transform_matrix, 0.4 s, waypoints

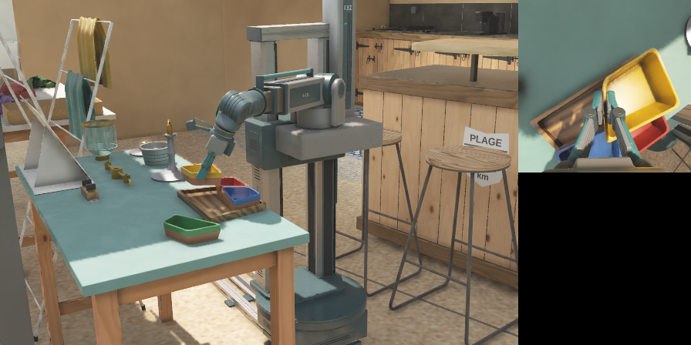R 245 -529 877, -32 -36 -88, -84 54 8, 5. Base. Camera 1823 -1164 1368, -85 44 -28, 47 88 -3
matrix: -0.440 -0.840 -0.317 0.245 -0.762 0.536 -0.363 -0.529 0.475 0.081 -0.876 0.877; gripper: 0.005
base: 0.000 0.000 0.000

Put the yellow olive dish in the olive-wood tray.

matrix: -0.441 -0.841 -0.315 0.250 -0.762 0.536 -0.363 -0.531 0.474 0.080 -0.877 0.847; gripper: 0.000
base: -0.001 0.000 0.000
